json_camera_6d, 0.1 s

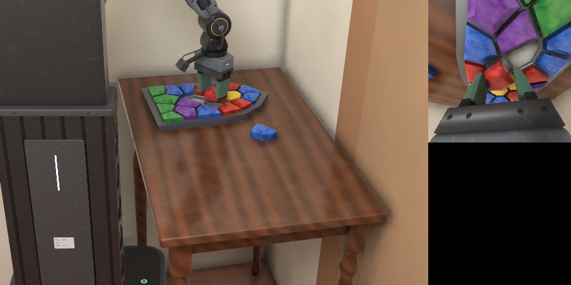R -2 -145 1913, -2 86 50, -73 -36 59, 52. Base. Camera 1680, 3 -86 -50
{"arm": {"position": [-0.002, -0.145, 1.913], "rotation": [-0.687, 0.355, -0.634, -0.727, -0.355, 0.588], "gripper": 0.052}, "base": [0.000, 0.000, 0.000]}

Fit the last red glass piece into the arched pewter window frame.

{"arm": {"position": [-0.002, -0.142, 1.915], "rotation": [-0.686, 0.355, -0.635, -0.727, -0.355, 0.587], "gripper": 0.045}, "base": [0.000, 0.000, 0.000]}
